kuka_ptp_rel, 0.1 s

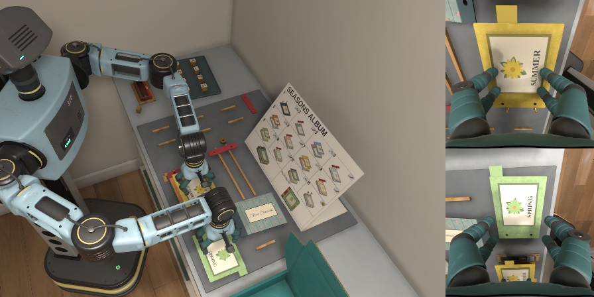R joints 85 29 -88 61 -94 88 2, 599 -207 101, 0 0 -100, -86 -50 0, 78, tips 19 -47 131, 19 47 131, -19 47 131, -19 -47 131. L joints 85 10 -93 76 -94 85 -82, 496 -7 79, 0 1 -100, -85 -53 -1, 64, tips 19 39 131, 19 -42 131, -19 -42 131, -19 39 131. Torso joints 669. Base. Camera 630 -654 1132, -5 61 -79, 99 12 4

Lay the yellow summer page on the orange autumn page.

R: GRIP(78.0)
L: PTP_REL {A1 -0.03, A2 1.74, A3 -0.14, A4 2.87, A5 -0.19, A6 -0.09, A7 1.14}
L: GRIP(49.5)
